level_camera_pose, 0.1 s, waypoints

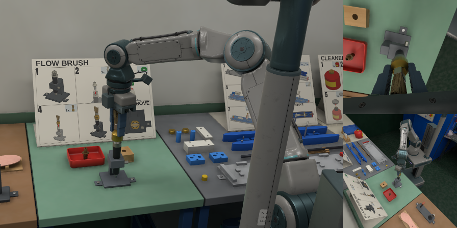R -109 555 1193, 0 100 0, 60 0 -80, 28. Base. Camera 730, 3 38 92, 100 -8 0
R473639548500600500560500420028 B500500500

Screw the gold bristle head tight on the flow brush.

R473639548500600500535500406018 B500500501
